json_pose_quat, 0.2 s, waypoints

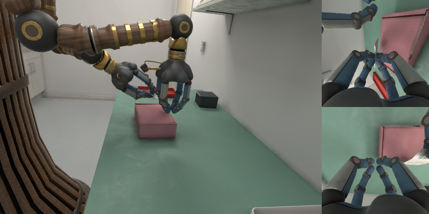R 627 -184 1008, 0 0 -100, 64 77 0, 16, tips 0 -18 179, 18 0 179, 0 18 179, -18 0 179. L 560 -50 1021, 84 8 -53, -31 -74 -60, 3, tips 0 10 178, 12 -1 176, 1 -12 176, -10 -1 177. Base. Camera 483 -849 1266, 15 92 -36, 99 -12 9
{"right": {"position": [0.627, -0.184, 1.008], "rotation": [0.001, -0.342, -0.940, 0.000], "gripper": 0.016, "thumb": [0.000, -0.018, 0.179], "index": [0.018, 0.000, 0.179], "middle": [0.000, 0.018, 0.179], "ring": [-0.018, 0.000, 0.179]}, "left": {"position": [0.560, -0.050, 1.021], "rotation": [0.208, -0.823, 0.298, -0.437], "gripper": 0.003, "thumb": [0.000, 0.010, 0.178], "index": [0.012, -0.001, 0.176], "middle": [0.001, -0.012, 0.176], "ring": [-0.010, -0.001, 0.177]}, "base": [0.000, 0.000, 0.000]}

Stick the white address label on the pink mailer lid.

{"right": {"index": [0.017, 0.000, 0.179], "ring": [-0.017, 0.000, 0.179]}, "left": {"position": [0.558, -0.054, 1.019], "rotation": [0.206, -0.822, 0.300, -0.437], "gripper": 0.000, "thumb": [0.000, 0.004, 0.174], "index": [0.006, 0.000, 0.172], "middle": [0.001, -0.006, 0.173], "ring": [-0.001, 0.000, 0.172]}}
